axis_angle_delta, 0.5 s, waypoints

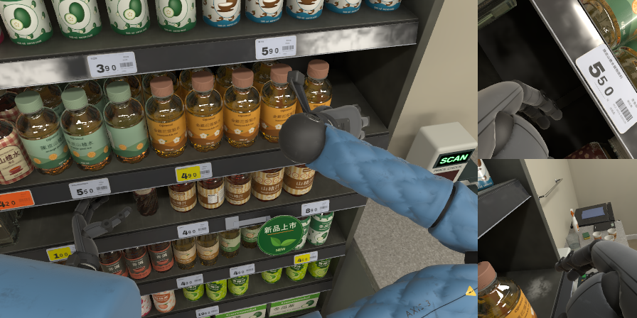R 434 -478 359, 80 -5 -60, -7 -100 -2, 96, tips 17 -13 122, 29 106 124, 6 107 125, -18 107 121. L 520 -32 111, 60 -79 14, -80 -60 0, 77, tips 17 0 124, 28 -94 125, 6 -94 125, -17 -94 121. Camera -125 -166 858, 68 -17 -71, -23 -97 2

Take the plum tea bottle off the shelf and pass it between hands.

right position: 0.1 0.0 0.0
left position: 4.9 -6.5 1.2; rotation: -0.40 -0.90 0.16 0.5; gripper: 6.7; thumb: 0.0 -1.1 0.1; index: 0.0 0.6 0.1; middle: 0.0 0.3 0.0; ring: 0.1 0.6 0.0
